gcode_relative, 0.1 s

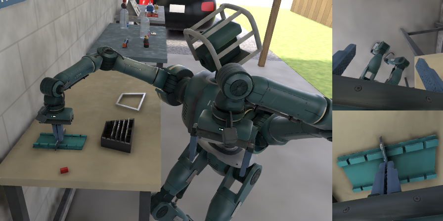R 551 -302 32, 0 -1 -100, 77 -64 0, 2. L 395 300 241, 0 0 -100, 47 -88 0, 110. Base. Camera 845 588 656, -60 -64 -48, -75 65 7

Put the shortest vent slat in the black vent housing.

T1 G91 G1 X0.1 Y0.0 Z3.4 A0.0 B0.0 C0.0 S0.0
